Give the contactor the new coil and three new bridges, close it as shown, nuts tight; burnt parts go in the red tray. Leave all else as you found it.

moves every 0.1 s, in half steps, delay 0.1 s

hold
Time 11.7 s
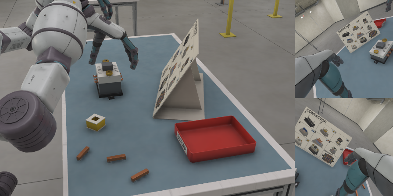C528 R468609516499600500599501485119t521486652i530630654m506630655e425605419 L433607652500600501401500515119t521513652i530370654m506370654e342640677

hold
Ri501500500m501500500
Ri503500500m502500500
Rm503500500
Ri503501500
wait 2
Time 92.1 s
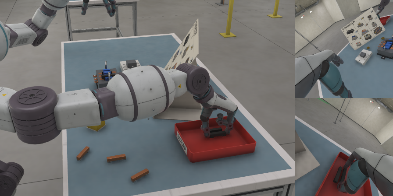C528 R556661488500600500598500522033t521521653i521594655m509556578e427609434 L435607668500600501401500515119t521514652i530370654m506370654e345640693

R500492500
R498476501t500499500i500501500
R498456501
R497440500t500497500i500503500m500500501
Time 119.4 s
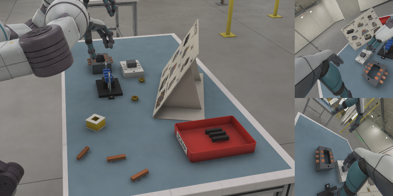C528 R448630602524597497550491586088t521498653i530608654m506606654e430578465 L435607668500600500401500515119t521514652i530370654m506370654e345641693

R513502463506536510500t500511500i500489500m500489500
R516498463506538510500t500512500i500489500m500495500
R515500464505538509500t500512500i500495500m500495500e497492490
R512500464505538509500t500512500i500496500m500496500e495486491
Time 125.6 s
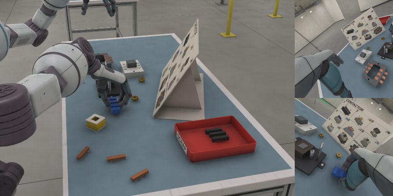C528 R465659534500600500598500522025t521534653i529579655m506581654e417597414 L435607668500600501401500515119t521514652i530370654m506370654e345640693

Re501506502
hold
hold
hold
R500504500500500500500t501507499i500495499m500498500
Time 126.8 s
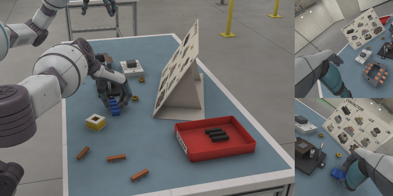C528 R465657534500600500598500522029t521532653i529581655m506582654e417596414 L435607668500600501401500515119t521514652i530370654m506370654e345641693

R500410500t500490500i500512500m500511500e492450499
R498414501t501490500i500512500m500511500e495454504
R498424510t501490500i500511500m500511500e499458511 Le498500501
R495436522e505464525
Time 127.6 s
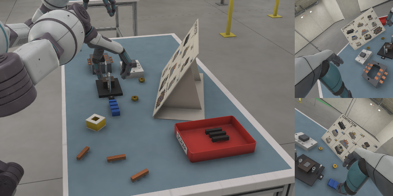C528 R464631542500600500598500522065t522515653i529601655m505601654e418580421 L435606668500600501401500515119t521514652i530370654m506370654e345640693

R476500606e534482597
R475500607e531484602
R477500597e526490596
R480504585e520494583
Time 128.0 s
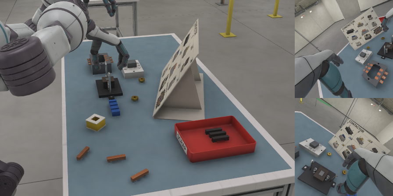C528 R459630562500600500598500522065t522515653i529601655m505601654e425577440 L435607668500600501401500515119t521514652i530370654m506370654e345640693

R486514567
R490530550
R493546529
R496554514
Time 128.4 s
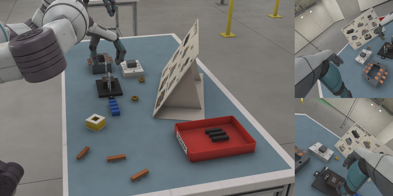C528 R456633577500600500598500522065t522515653i529601655m505601654e428577454 L435607668500600501401500515119t521514652i530370654m506370654e345640693

R498552501e506522500
R500542500
R500524500
hold
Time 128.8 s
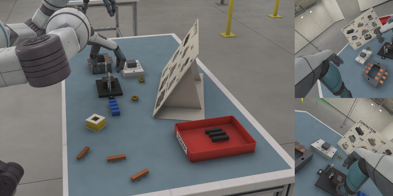C528 R455643578500600500598500522065t522516653i529601655m505601654e430582456 L435606668500600501401500515119t521514652i530370654m506370654e345640693

hold
hold
hold
R500512500
R500526500
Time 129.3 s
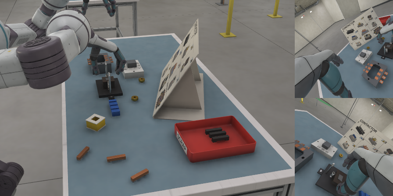C528 R455645578500600500598500522065t522516653i529601655m505601654e430583456 L435607668500600501401500515119t521514652i530370654m506370654e344640693

R502538499
R502542499
R500538500e503514500
R498530501e503512503
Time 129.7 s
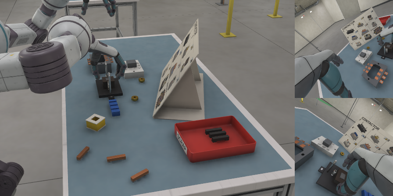C528 R456651578500600500598500522065t522516653i529601655m505601654e431587456 L435607668500600501401500515119t521514652i530370654m506370654e345640693

R498516501e501506502
hold
hold
hold
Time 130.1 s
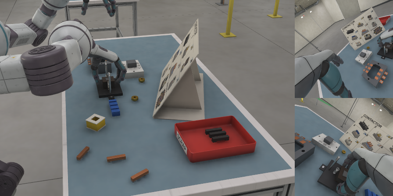C528 R455655579500600500598500522065t522516653i529601655m505601654e431589457 L435607668500600501401500515119t521514652i530370654m506370654e345640693

Rt500502500i500498500m500498500
Rt500505500i500495500m500495500
Rt500505500
Rt500505500i500495500m500495500
Rt500504500i500494500m500495500
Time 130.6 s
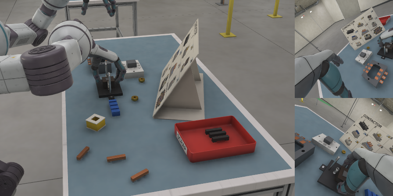C528 R455655578500600500598500522056t522520653i529596655m505596654e431589456 L435607668500600501401500515119t521514652i530370654m506370654e345640693

Rt500504500i500494500m500495500
Rt500504500i500494500m500495500
Rt500504500i500494500m500495500
Rt500504500i500499500m500495500
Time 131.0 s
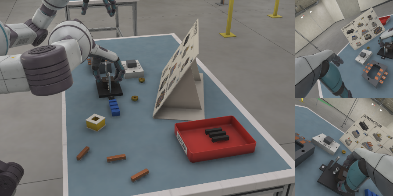C528 R455655578500600500598500522046t522524654i529590655m506591655e431589456 L435607668500600501401500515119t521514652i530370654m506370654e345640693

Rt500503499i500497499m500499499
Rt500509498i500492498m500498499
Rt501516497i500488497m500496498
R500498500t501517496i500487497m500494498
R500488500t501517497m501493499
R500474500i500487498
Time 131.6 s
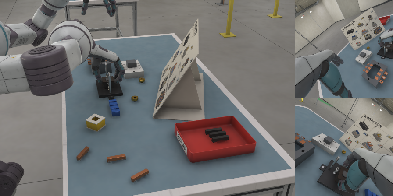C528 R455655578500600500598500522042t522527653i529588654m505589654e431589456 L435607668500600501401500515119t521514652i530370654m506370654e345640693

R500450500
R499430498m500494498e492462499
R499414498e489450496
R500410497e487448497
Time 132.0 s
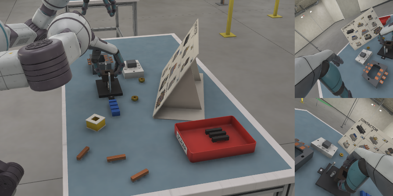C528 R456645578500600500598500522042t522526653i530588655m506589655e430585456 L436607668500600500401500515119t521514652i530370654m506370654e345640693

R505420491
R513432481
R522456461
R531476443
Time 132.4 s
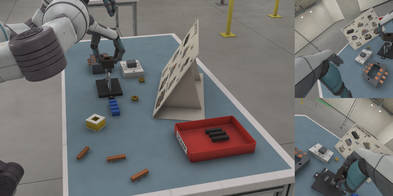C528 R457630576500600500598500522042t522526653i530588655m506589654e428576454 L435607668500600500401500515119t521514652i530370654m506370654e345640693

R542490423e485506429
R550496411e481510422
R555498404e476512413
R556502401e474516412
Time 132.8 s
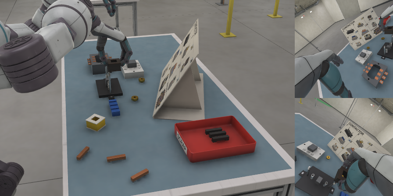C528 R466628560500600500598500522042t522526653i530588655m506589654e425577441 L435607668500600500401500515119t521514652i530370654m506370654e345640693

R554502400e471516415
R554504400e471522422
R556506401e470520426
R557510400e470522433
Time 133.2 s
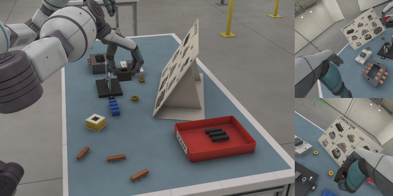C528 R477629540500600500598500522042t522526653i530588655m506589654e419581424 L435607668500600500401500515119t521514652i530370654m506370654e345640693

R558512402e469524435
R560512403e471522443
R565512409e473518452
R573508413499500498500
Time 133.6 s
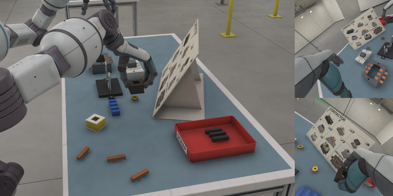C528 R489632520499600500598500522042t522526653i530588655m506589654e413586411 L435607668500600500401500515119t521514652i530370654m506370654e345641693

R579512420
R586512425
R591512431e500516497
R594512434e505514503
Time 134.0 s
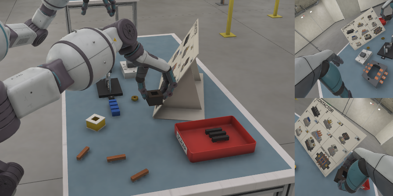C528 R506634504499600500598501522042t522526653i530588655m506589654e411590405 L435607668500600501401500515119t521514652i530370654m506370654e345640693

R594508437e508512509
R594514437e513522515
R596504438500500497500e516512523
R594514437e523520530
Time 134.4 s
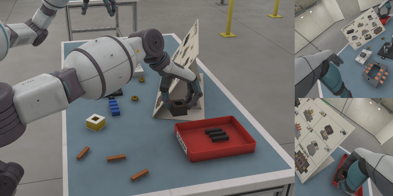C528 R525636491499600500597501522042t522526653i530588655m506589654e413593408 L436606668500600501401500515119t521514652i530370654m506370654e345640693

R594512437e524518535
R595510439t502517497e525514542
R590510443e530510551
R580512449e529512554
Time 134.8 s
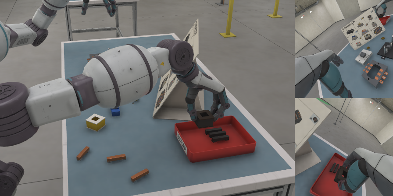C528 R544639478499600500597501522042t522526653i530588655m506589654e418597415 L435607668500600501401500515119t521514652i530370654m506370654e345640693

R560510460e524512545
R541512474e516510531
R521520488e507512515
R507526496e503512503
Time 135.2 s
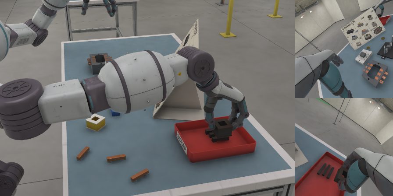C528 R555642470499600500597501522042t522526653i530588655m506589654e423599425 L436607668500600501401500515119t521514652i530370654m506370654e345640693

R501518502
hold
hold
R498498501500498500500
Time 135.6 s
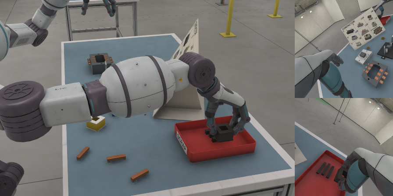C528 R556646470500600500597500522042t522526653i530588655m506589654e423601425 L435607668500600501401500515119t521514652i530370654m506370654e345640693

hold
hold
hold
R497510500
R494524500
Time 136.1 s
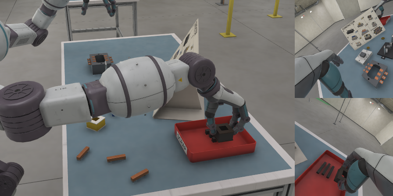C528 R556646470500600500597500523042t522526653i530588655m506589654e423601425 L435607668500600501401500515119t521514652i530370654m506370654e345640693

R490542498
R490546498
R492540496
R493526498
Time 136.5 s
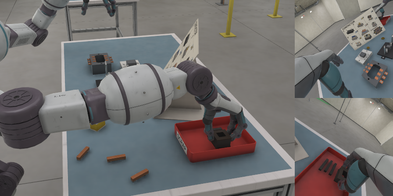C528 R554653469500600500597500523042t522526653i530588655m506588654e422605423 L435607668500600500401500515119t521514652i530370654m506370654e345640693

R496520498500498500500
R498514501
R501508502
hold
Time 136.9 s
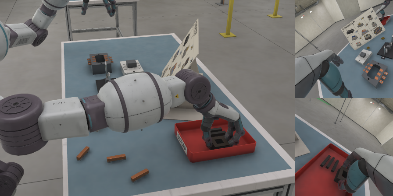C528 R553658469500600500597500524042t522526653i530588655m506588654e422608421 L435607668500600500401500515119t521514652i530370654m506370654e345640693

hold
Rt502513498i500491498m500496499
R500500500t501504499i500497499m500499499
Rt500499500i500501500m500501500
R500496500e500490500
R500478500i500501500m500501500
R500458500t500499500i500501500m500501500
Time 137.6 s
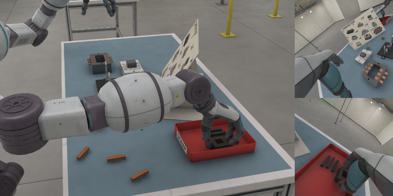C528 R553658469500600500597500524045t522524653i530589655m506590654e422608421 L435607668500600501401500515119t521514652i530370654m506370654e345640693

R498440501t500498500i500503500m500503500
R494434502500502500500t500494500i500508500m500507500
R484444506500504500500t500492500i500511500m500510500
R466464510500508500500i500508500m500507500e481472469
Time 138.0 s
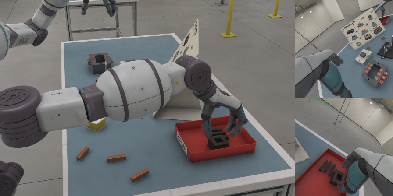C528 R553646470500600500597500523055t522520653i530595655m506595654e422603422 L435607668500600501401500515119t521514652i530370654m506370654e345640693

R447484518500512500500t499497500e474474454
R428492523500516500500
R409500532501518502500
R397498536501520502500e462484443
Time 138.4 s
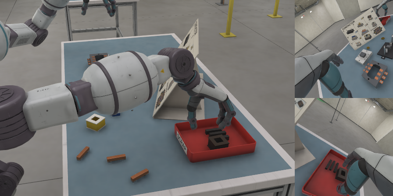C528 R541643474501600500599499514065t521515653i530601655m506600654e417598413 L435607668500600500401500515119t521514652i530370654m506370654e345640693

R392498539501522502500e462478448
R390498540500524503500e471480462
R390498540500524503500e476482471
R390500540500524503500e477480475
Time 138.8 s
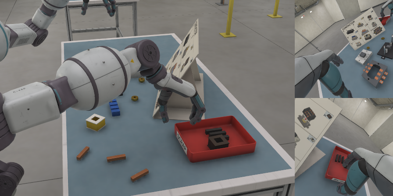C528 R519642481501600500600499498065t521515653i530601655m506600654e409594402 L435607668500600500401500515119t521514652i530370654m506370654e345640693

R392498539500524503500e482480481
R392500539501524504500e489484491
R392504539500524506500e495484497
R393494540500524503500e498476504
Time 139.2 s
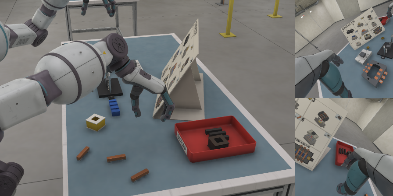C528 R497642489501600501598499481065t521515653i530601655m506600654e405592398 L435607668500600500401500515119t521514652i530370654m506370654e345641693

R390500540500524503500i500499500e502484506
R390500540500522503500e509486511
R392500539498522504500e514484522
R394500539498524504500e517480527
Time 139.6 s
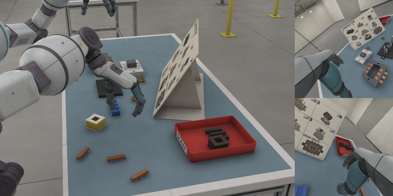C528 R475642497502600501594499465065t521515653i530600655m506600654e404588398 L435607668500600500401500515119t521514652i530370654m506370654e345640693

R402498538498522504500e521482532
R413500534498520504500e518466534
R434502524498514504500e510452531
R454510517498510504500e508462525
